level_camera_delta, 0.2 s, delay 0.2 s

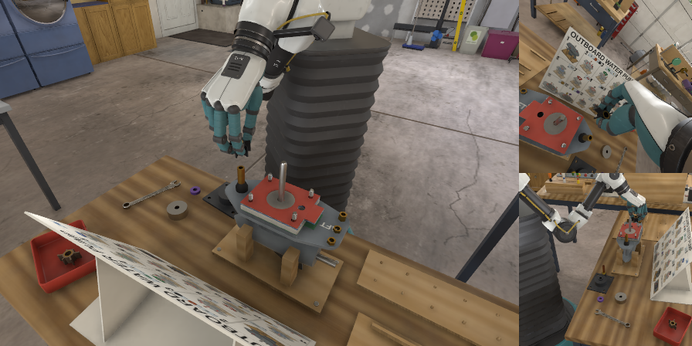R -29 251 408, 0 100 0, -51 0 -86, 15, tips 16 30 125, 24 58 125, 6 61 126, -10 41 64, -21 39 58. Base. Camera 562, 1 61 79, 100 -1 0

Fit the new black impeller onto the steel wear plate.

R496501499500500500498t500501500i500500500m500498499r500500500l500500500 B506541486
